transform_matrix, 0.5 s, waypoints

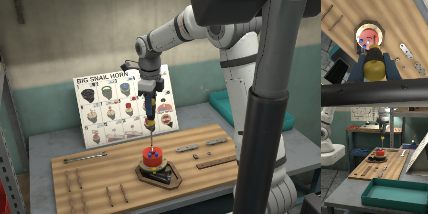R 540 119 1134, 0 0 -100, 80 -60 0, 31. Base. Camera -400 420 1704, 82 -29 -50, -34 -94 -1
matrix: 0.596 0.803 -0.001 0.540 0.803 -0.596 0.004 0.119 0.002 -0.003 -1.000 1.134; gripper: 0.031
base: 0.000 0.000 0.000

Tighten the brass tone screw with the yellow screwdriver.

matrix: 0.703 0.711 -0.002 0.540 0.711 -0.703 0.010 0.119 0.006 -0.008 -1.000 1.142; gripper: 0.022
